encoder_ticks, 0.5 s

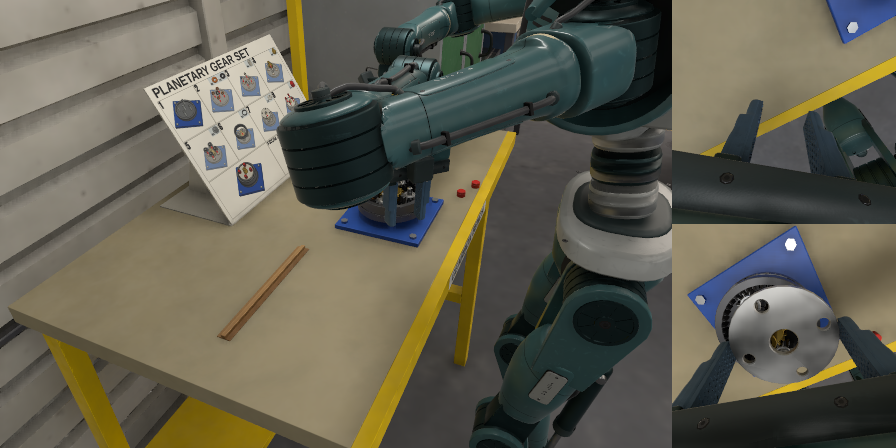R joints 74 21 -88 109 -106 92 -77, 366 -21 118, 0 0 -100, -27 -96 0, 97. L joints 81 56 -99 143 73 -85 45, 272 182 131, 2 2 -100, -69 -73 -3, 40. Torso joints 491. Base. Camera 58 828 563, 39 -74 -55, -90 -44 -4
2885,2282,1050,3288,843,3093,1175,97,2973,2683,922,3671,2876,1076,2559,40,491,0,0,2048

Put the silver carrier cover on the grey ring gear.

2868,2230,1032,3252,819,3079,1195,87,2973,2684,922,3671,2875,1076,2558,40,491,0,0,2048
